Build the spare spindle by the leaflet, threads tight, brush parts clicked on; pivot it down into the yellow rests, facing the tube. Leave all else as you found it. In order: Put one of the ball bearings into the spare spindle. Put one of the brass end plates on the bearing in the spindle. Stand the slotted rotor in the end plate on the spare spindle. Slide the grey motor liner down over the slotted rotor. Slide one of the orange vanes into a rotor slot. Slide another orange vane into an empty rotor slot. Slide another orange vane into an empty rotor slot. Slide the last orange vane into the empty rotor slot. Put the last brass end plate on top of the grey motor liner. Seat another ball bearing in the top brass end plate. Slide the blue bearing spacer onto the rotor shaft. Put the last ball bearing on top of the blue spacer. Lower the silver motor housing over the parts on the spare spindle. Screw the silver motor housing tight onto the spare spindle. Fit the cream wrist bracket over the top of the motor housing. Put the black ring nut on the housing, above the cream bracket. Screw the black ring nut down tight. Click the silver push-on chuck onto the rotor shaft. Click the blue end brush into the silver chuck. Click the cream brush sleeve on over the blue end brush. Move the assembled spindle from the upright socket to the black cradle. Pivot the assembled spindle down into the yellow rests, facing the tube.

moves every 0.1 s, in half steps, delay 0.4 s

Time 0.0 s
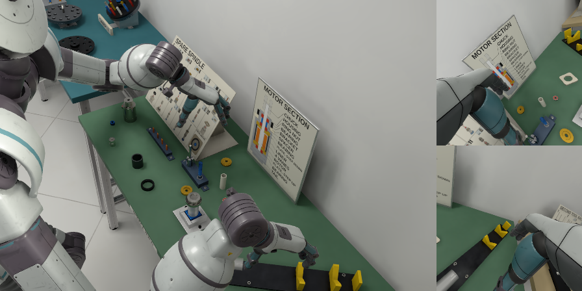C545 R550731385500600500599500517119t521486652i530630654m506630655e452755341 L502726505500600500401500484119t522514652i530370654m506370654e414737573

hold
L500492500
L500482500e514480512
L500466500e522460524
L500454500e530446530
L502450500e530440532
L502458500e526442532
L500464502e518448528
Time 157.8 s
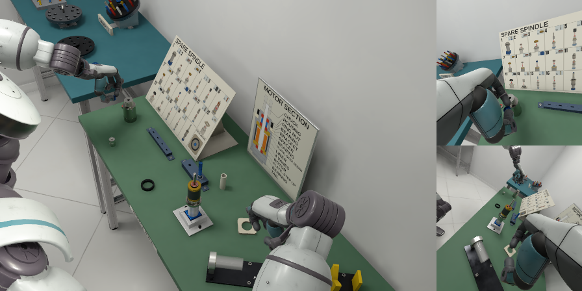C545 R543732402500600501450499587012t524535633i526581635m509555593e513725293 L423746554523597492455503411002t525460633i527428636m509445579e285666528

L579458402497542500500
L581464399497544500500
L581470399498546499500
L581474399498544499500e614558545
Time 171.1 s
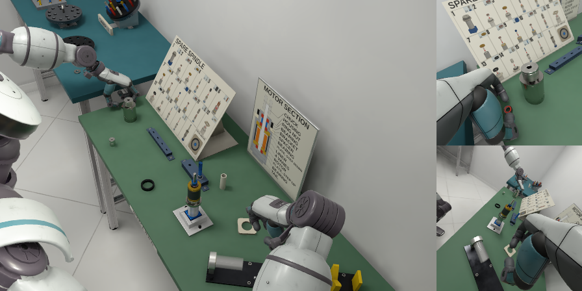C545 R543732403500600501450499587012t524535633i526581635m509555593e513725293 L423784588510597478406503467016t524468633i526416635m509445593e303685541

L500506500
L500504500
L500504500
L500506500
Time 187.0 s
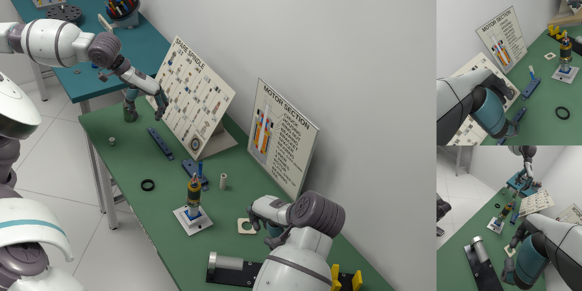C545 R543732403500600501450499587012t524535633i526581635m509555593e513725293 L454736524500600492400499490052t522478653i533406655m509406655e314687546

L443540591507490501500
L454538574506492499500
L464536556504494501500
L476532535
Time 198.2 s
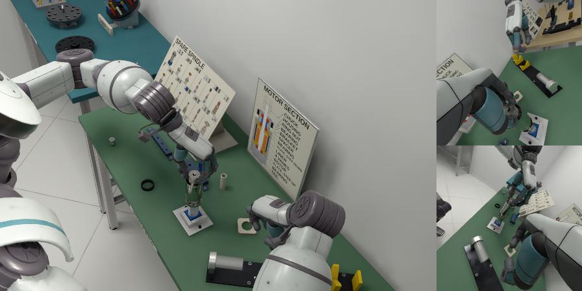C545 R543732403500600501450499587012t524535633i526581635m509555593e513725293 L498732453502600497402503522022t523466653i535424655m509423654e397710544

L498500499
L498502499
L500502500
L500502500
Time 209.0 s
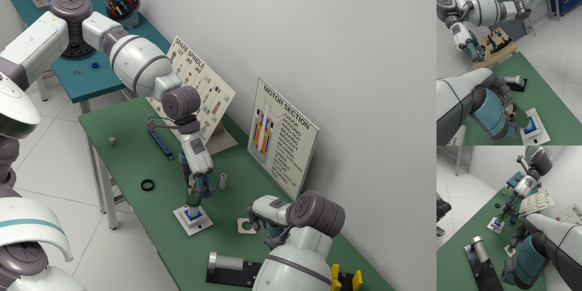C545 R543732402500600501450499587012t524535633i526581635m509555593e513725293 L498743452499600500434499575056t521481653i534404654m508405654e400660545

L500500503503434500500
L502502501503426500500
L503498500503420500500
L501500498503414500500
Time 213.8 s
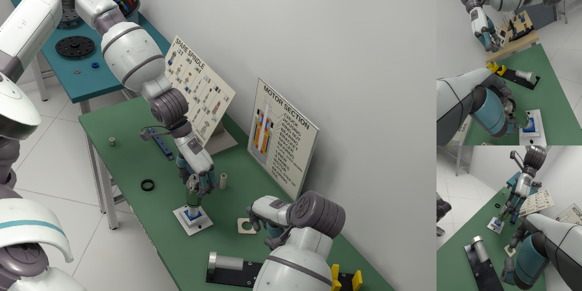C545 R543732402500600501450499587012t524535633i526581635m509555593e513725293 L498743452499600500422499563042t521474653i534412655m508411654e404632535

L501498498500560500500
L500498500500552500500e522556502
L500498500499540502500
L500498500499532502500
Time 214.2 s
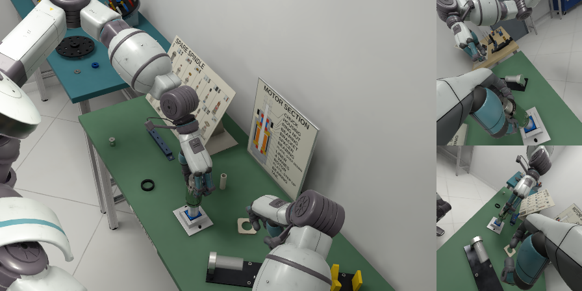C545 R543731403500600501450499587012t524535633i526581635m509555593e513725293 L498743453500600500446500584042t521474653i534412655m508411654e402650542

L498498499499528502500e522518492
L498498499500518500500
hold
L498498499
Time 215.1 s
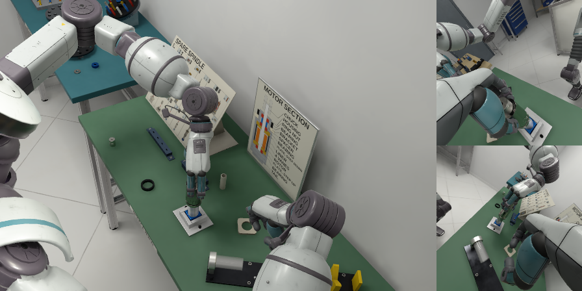C545 R543732403500600501450499587012t524535633i526581635m509555593e513725293 L498743453500600500489500599042t522474653i534412655m508411654e409666542

L500500500500492500500i500499500m500499500
L500500500502478501500t500500499i500498500m500498500
L500500500500462503500t500502500i500496500m500496500e478468505
L498500499500448500500t500505500i500493500m500495500
L498498499500440500500
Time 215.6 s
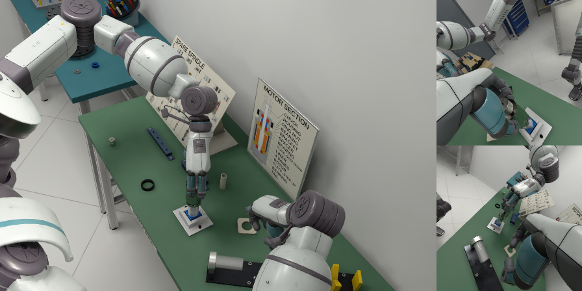C545 R543732403500600501450499587012t524535633i526581635m509555593e513725293 L498743453500600500486500599045t521477653i534411655m508410654e409665543

L498498499500440500500t500502500i500497499e479422491
L501498498500446497500
L501498498501454498500t500499500m500499500
L498500499500458500500e498438480
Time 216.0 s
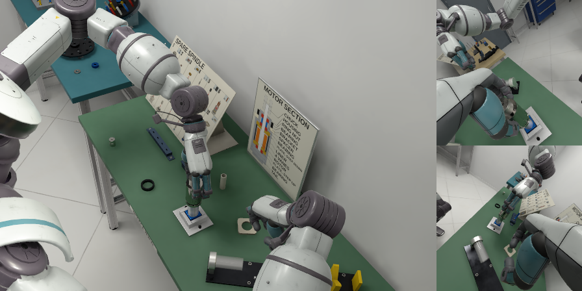C545 R543732403500600501450499587012t524535633i526581635m509555593e513725293 L498743453499600500456499590053t521479653i534406655m509406654e405659543

L497500500500458500500e495478493
L497502500500454500500e493528512
L500500500501448498500e490560525
L500500503503446500500e494576526
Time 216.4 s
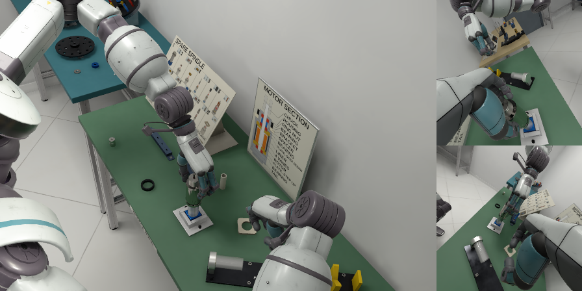C545 R543732402500600501450499587012t524535633i526581635m509555593e513725293 L498743452499600500426499567055t521480653i534404654m509405654e402643540

L502502501503440500500e511572515
L502500501503430500500
L501500498503422500500e551516482
L501502498503414500500
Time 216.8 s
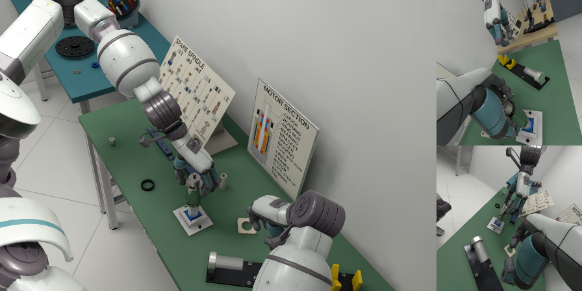C545 R543732403500600501450499587012t524535633i526581635m509555593e513725293 L497743452499600499407499537055t521480653i534404654m509404654e401646542

L501500498504410501500e588498456
L503498500504408501500
L500502500505408504500e599500439
L498504499505408504500e594504440
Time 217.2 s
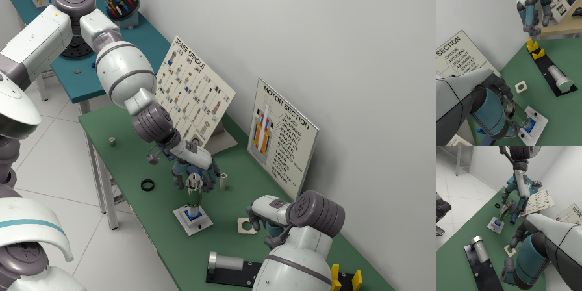C545 R543732403500600500450499587012t524535633i526581635m509555593e513725293 L498743453499600499401499485055t521480653i534404654m509404654e406656542

Re500502500 L498502499505412504500e585504438
L498502499505418504500e572482438
L498502499505430504500e559452435
L501494498505448504500e543432439
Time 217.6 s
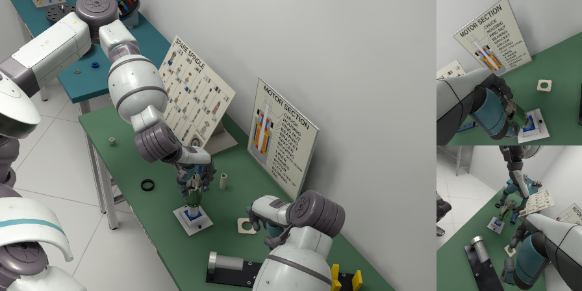C545 R543732403500600500450499587012t524535633i526581635m509555593e513725293 L498742453500600498433499426055t521480653i534404654m509404654e424657533

L498500499502462504500e530448452
L498498499502468504500e522458461
L499500502500474503500
L500500500502486501500
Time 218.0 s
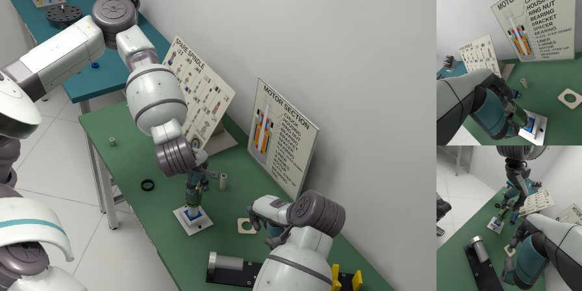C545 R543732403500600500450499587012t524535633i526581635m509555593e513725293 L498743453501600499482499402055t521480653i534404654m509404654e438653521

hold
hold
hold
Lt500497500i500502500m501502500
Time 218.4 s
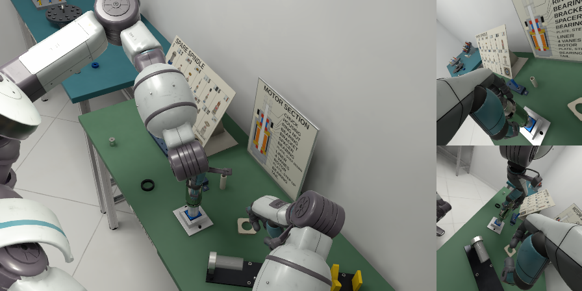C545 R543732402500600501450499587012t524535633i526581635m509555593e513725293 L498743453500600500504500400055t521480653i534404654m509404654e442645513

L500500500499502502500t500495500i500505500m501505500
L502500501499504502500
L500500500500504500500t500496500i500505500m500505500
L500500500500504500500t500496500i500504500m500505500
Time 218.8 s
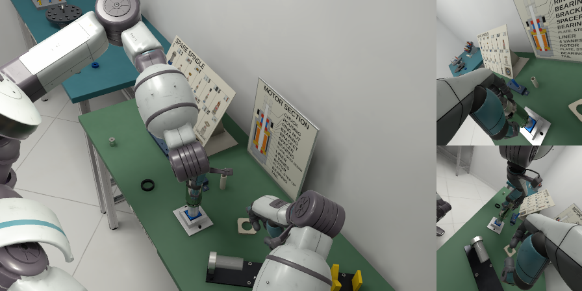C545 R543732402500600501450499587012t524535633i526581635m509555593e513725293 L498743453500600500504500400055t521480653i534404654m509404654e443645512

L500500500500508500500t500501500i500504500m500505500
L500500500500522500500t500498500i499500500m500501500
L500500500498540499500t500492499i499502500m500502499
L500500500498562499500t501486497i499504499m499504498e464482528
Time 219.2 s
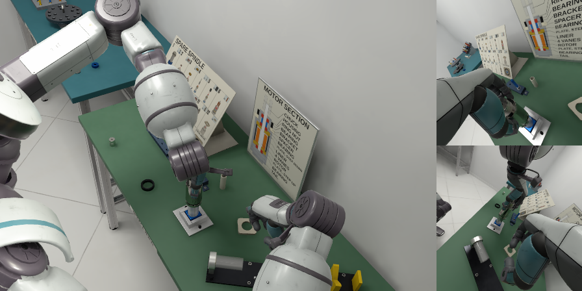C545 R543732403500600501450499587012t524535633i526581635m509555593e513725293 L498743453499600500502500400045t521475653i534409654m509410654e443645513

L500500500498580499500i500506499m499506498
L498500499500588497500t501486497i500508498m500508498e436480549
L499498502497590497500t500487498i499507499
L500498500497592497500e415496562
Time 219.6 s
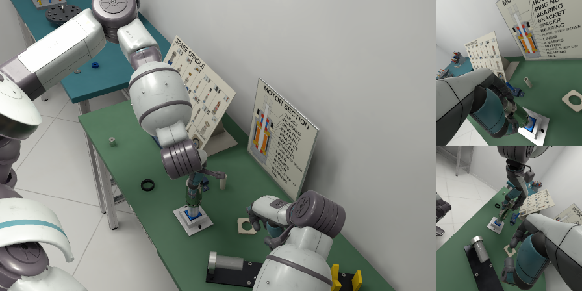C545 R543732403500600501450499587012t524535633i526581635m509555593e513725293 L498743453499600500480500402043t521474653i533410655m509411654e440644515

L500498500497592497500i499506499
L500498500497590497500e409506560
L500498500496590499500
L500498500496586499500e424496538
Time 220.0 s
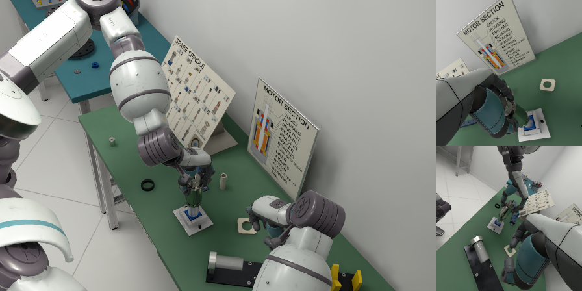C545 R543732403500600501450499587012t524535633i526581635m509555593e513725293 L498743453499600501420500440041t521473653i534412654m509412654e424640527

L500498500496580499500
L500498500496568499500e462472508
L500498500496552499500
L501498498496540499500e498450480
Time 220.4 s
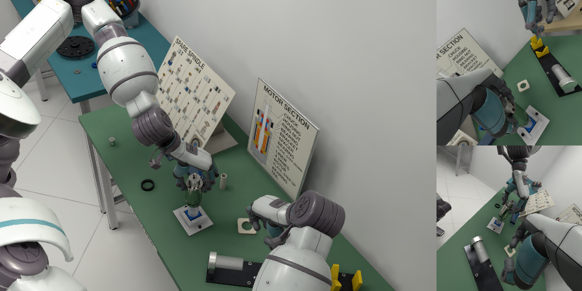C545 R543732403500600501450499587012t524535633i526581635m509555593e513725293 L498743452499600502400499495041t521473653i534412654m509411654e411641535

L501498498497536500500
L501498498497536500500e506472484
L503498500498538499500e494524513
L502498501498538499500e489570535
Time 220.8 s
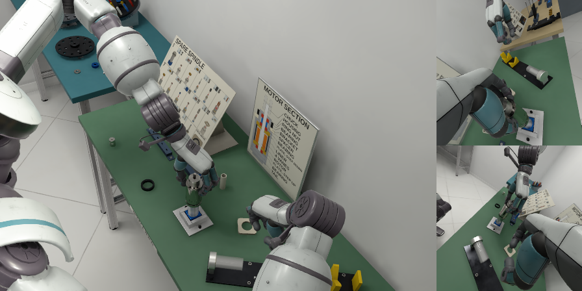C545 R543732403500600501450499587012t524535633i526581635m509555593e513725293 L497743453499600501408499540041t521473653i534412654m509412654e404636537

L500498503498538499500e483594546
L500498503500538500500e486600543
L500498500500540500500
L501498498497552500500
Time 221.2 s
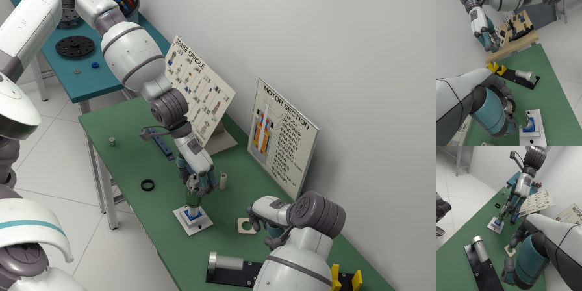C545 R543732402500600501450499587012t524535633i526581635m509555593e513725293 L498743452500600501423499564041t521474653i534412654m509412654e404631534

L500498500497560500500e517580511
L502498501499552502500
L501498498500540500500
L501498498500534500500
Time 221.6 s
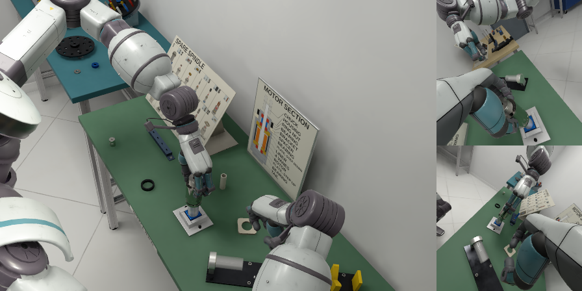C545 R543731403500600501450499587012t524535633i526581635m509555593e513725293 L497743453500600501445499583041t522474653i534412654m509412654e402650542

L500498500500530500500e522516492
L500498500499518502500
hold
hold
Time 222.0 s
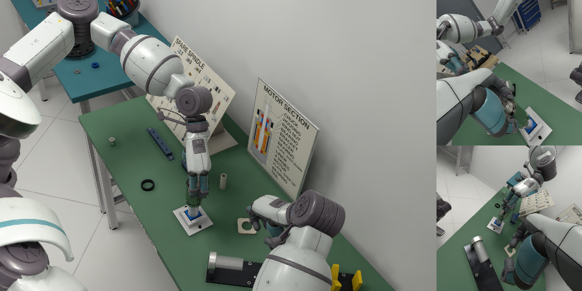C545 R543732403500600500450499587012t524535633i526581635m509555593e513725293 L498743453500600500477500597041t522474653i534412654m509412654e406663543

hold
Lt499490498i499504499m500505498
L500498500500498500500t500497500i500501500m500502500
L500498500500496500500t500501500i500499500m500499500
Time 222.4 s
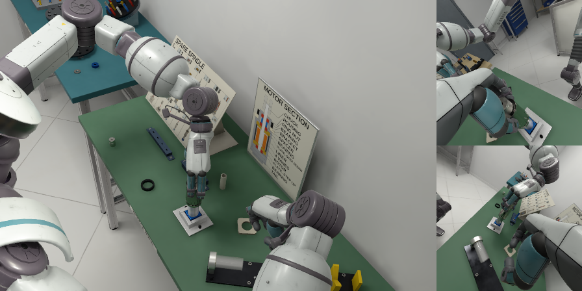C545 R543732403500600500450499587012t524535633i526581635m509555593e513725293 L498743453500600499488501599041t522474653i534412654m509412654e409665542

L500500500500492500500
L500500500500480500500i500499500m500499500
L500500500502464501500t500500499i500499500m500498500
L498500499502448501500t500502500i500497500m500496500e469452506
L498498499500440500500t500505500i500494500m500494500
L498498499501440498500t500505500e479422491
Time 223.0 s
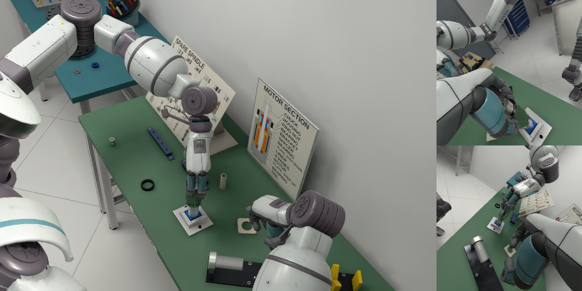C545 R543732403500600501450499587012t524535633i526581635m509555593e513725293 L498743453500600500485500599044t522476653i534411654m509411655e408665543

L500498500501446498500t500502500e490414481
L498498499498454499500
L498502499500456500500i499500500e501434477
L500500500500458500500e499466489
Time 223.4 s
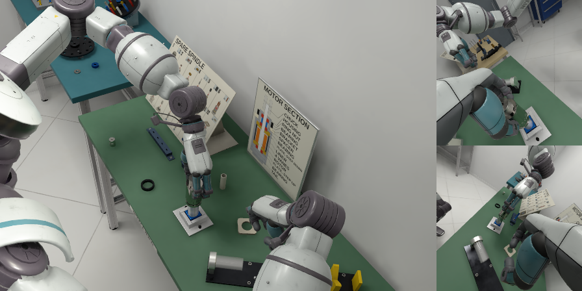C545 R543732403500600501450499587012t524535633i526581635m509555593e513726293 L498743453499600500452499588050t522478653i534408654m509407655e403656543

L498500499500456500500e494516508
L497502500503450500500e491558524
L500500503503448500500e493576528
L502500501503442500500e505570519
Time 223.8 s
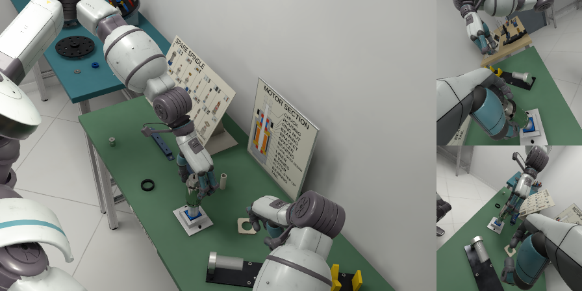C545 R543732402500600501450499587012t524535633i526581635m509555593e513725293 L498743453499600500424499564055t522480653i534404654m509404655e402640539

L502500501503432500500
L501500498503424500500
L501500498503416500500e568508471
L501502498503410500500e586500459
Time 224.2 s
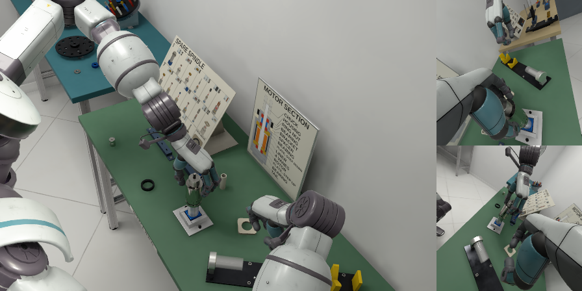C545 R543732403500600501450499587012t524535633i526581635m509555593e513725293 L497743452499600500406499534055t522480653i533404654m509404655e401649542

L503500500504408501500e597494445
L501504498505410504500
L500504500505410504500e595506436
L500498500506410502500
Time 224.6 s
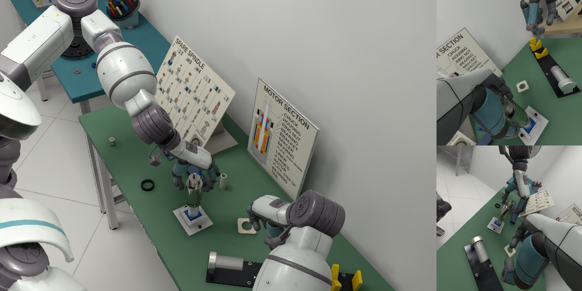C545 R543731403500600500450499587012t524535633i526581635m509555593e513725293 L498743453499600499402499479055t522480653i533405654m509404655e409656541

L498500499505416504500e576486436
L500498497505428504500e563448433
L498500499505444504500e546442442
L498500499502460504500e530464457
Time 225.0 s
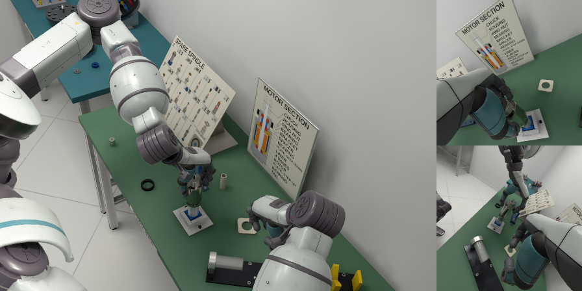C545 R543732403500600500450499587012t524535633i526581635m509555593e513726293 L498743453500600498436499423055t522480653i533405654m509404655e427657530

L497502500502468504500e522474467
L500498500500472503500e517468470
L500500500500482503500
hold
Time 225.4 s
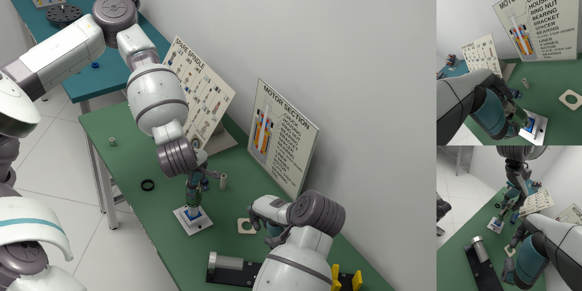C545 R543732402500600500450499587012t524535633i526581635m509555593e513725293 L498743453501600500488500401055t522480653i533405654m509404655e441649517

hold
hold
L500500500500502500500t500498500i500502500m500502500
L500500500500504500500t500495500i500504500m500505500
